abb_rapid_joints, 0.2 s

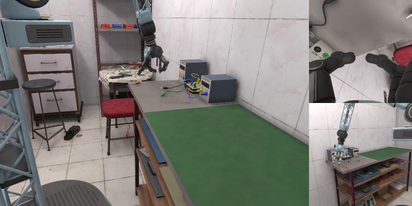R joints -10 52 1 107 120 -7 130, 756 105 927, 31 -4 -95, -46 87 -19, 22, tips 0 -24 158, 30 125 157, 0 21 160, -30 125 157. Torso joints 692. Camera -100 -922 1242, 58 72 -37, 78 -62 2
MoveAbsJ [-10.2,51.9,0.7,107.4,119.9,-7.1,130.2], vmax, fine, tool0;
g_MoveTo 21.7;
Set_thumb [0.0,-23.6,158.0];
Set_index [30.3,124.7,157.0];
Set_middle [0.0,21.4,160.0];
Set_ring [-30.3,124.7,157.0];
Set_torso [691.7];

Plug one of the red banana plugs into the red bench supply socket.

MoveAbsJ [-5.7,51.3,7.4,108.3,112.9,-12.6,115.2], vmax, fine, tool0;
g_MoveTo 21.3;
Set_thumb [0.0,-23.4,158.1];
Set_index [30.3,125.0,156.8];
Set_middle [0.0,21.2,160.0];
Set_ring [-30.3,124.6,157.1];
